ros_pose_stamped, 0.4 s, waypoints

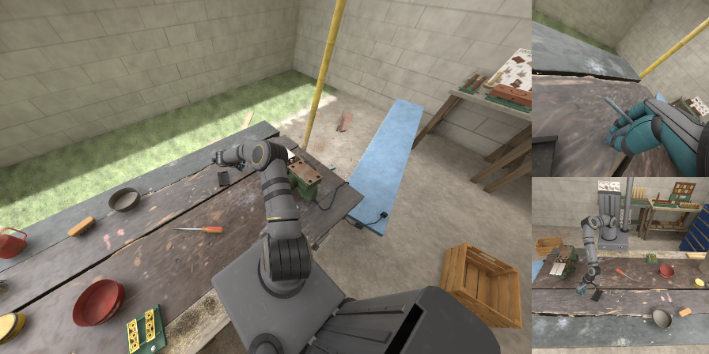R 590 -178 832, 4 -3 -100, 37 -93 5, 3, tips 13 31 104, 20 46 106, 5 47 105. Base. Head -38 52. Camera -1 111 1560, 49 -39 -78, -62 -78 0
pose: {position: {x: 0.5905, y: -0.1779, z: 0.8317}, orientation: {x: 0.982, y: 0.189, z: 0.017, w: 0.020}}
gripper: {position: 0.0030}
thumb: {thumb_x: 0.0132, thumb_y: 0.0309, thumb_z: 0.1043}
index: {index_x: 0.0198, index_y: 0.0456, index_z: 0.1057}
middle: {middle_x: 0.0055, middle_y: 0.0472, middle_z: 0.1048}
base: {forward: 0.0000, left: 0.0000, turn_left: 0.000}
head: {pan: -0.669, tilt: 0.899}

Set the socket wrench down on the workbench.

pose: {position: {x: 0.5906, y: -0.1775, z: 0.8267}, orientation: {x: 0.983, y: 0.181, z: 0.018, w: 0.018}}
gripper: {position: 0.0015}
thumb: {thumb_x: 0.0127, thumb_y: 0.0303, thumb_z: 0.1043}
index: {index_x: 0.0199, index_y: 0.0456, index_z: 0.1057}
head: {pan: -0.653, tilt: 0.899}
